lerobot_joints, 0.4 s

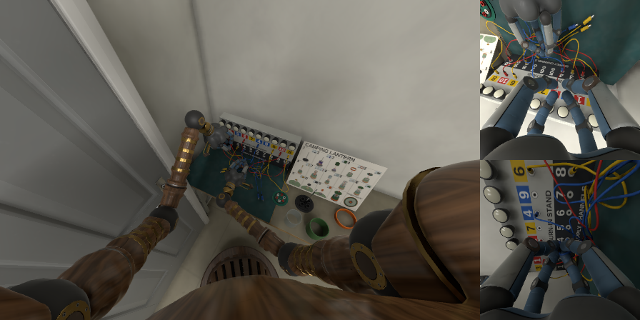R joints 1 0 -37 79 -89 -69 -35, 676 -138 100, 83 -55 -8, 34 62 -70, 5, tips 0 -14 178, 13 1 179, 0 10 179, -11 0 179. L joints 6 28 -29 99 33 -97 -43, 715 -51 254, 21 -45 -87, -15 86 -49, 18, tips 0 19 179, 19 0 179, 0 -19 179, -19 0 179. Torso joints 511. Base. Head -10 54. Camera 108 -13 945, 57 -11 -81, -18 -98 0
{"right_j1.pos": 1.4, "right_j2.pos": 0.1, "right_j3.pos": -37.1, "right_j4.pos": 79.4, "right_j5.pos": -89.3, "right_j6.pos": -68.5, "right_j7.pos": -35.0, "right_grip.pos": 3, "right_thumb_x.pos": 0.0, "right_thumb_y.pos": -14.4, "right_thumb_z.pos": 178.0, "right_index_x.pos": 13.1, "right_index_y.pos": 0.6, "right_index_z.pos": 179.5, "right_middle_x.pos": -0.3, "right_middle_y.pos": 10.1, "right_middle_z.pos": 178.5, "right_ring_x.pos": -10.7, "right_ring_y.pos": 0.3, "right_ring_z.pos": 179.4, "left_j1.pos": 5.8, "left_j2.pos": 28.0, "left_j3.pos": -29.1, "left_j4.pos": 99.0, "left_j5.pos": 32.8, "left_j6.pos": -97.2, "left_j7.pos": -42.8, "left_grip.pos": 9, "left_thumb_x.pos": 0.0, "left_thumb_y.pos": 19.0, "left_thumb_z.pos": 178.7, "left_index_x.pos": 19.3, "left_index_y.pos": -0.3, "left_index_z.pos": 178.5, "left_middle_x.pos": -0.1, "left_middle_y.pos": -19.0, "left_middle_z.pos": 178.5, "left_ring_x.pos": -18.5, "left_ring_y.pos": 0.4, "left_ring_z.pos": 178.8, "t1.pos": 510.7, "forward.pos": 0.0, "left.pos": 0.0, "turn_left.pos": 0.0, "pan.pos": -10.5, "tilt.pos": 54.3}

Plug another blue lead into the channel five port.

{"right_j1.pos": 1.1, "right_j2.pos": 7.0, "right_j3.pos": -36.6, "right_j4.pos": 70.2, "right_j5.pos": -83.8, "right_j6.pos": -69.4, "right_j7.pos": -32.0, "right_grip.pos": 0, "right_thumb_x.pos": 0.0, "right_thumb_y.pos": 2.6, "right_thumb_z.pos": 167.9, "right_index_x.pos": -17.0, "right_index_y.pos": -0.3, "right_index_z.pos": 160.4, "right_middle_x.pos": -0.4, "right_middle_y.pos": -16.0, "right_middle_z.pos": 160.5, "right_ring_x.pos": 18.3, "right_ring_y.pos": 0.3, "right_ring_z.pos": 160.4, "left_j1.pos": 5.9, "left_j2.pos": 27.9, "left_j3.pos": -29.2, "left_j4.pos": 99.1, "left_j5.pos": 32.6, "left_j6.pos": -97.2, "left_j7.pos": -42.8, "left_grip.pos": 10, "left_thumb_x.pos": 0.0, "left_thumb_y.pos": 19.0, "left_thumb_z.pos": 178.7, "left_index_x.pos": 19.7, "left_index_y.pos": -0.3, "left_index_z.pos": 178.7, "left_middle_x.pos": -0.1, "left_middle_y.pos": -19.4, "left_middle_z.pos": 178.7, "left_ring_x.pos": -19.0, "left_ring_y.pos": 0.4, "left_ring_z.pos": 179.0, "t1.pos": 510.7, "forward.pos": -0.1, "left.pos": -0.2, "turn_left.pos": 0.0, "pan.pos": -10.4, "tilt.pos": 54.2}
